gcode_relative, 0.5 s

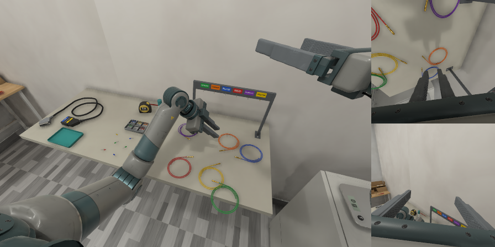R 559 -61 530, 73 68 -7, 67 -74 -12, 128. L 663 64 129, 34 -55 -77, 94 12 33, 26. Camera 135 26 656, 70 23 -68, 31 -95 0

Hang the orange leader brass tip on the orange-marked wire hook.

T1 G91 G1 X0.2 Y-0.8 Z-0.1
T2 G91 G1 X25.4 Y-63.0 Z-57.8 A8.9 B14.8 C18.0 S25.8
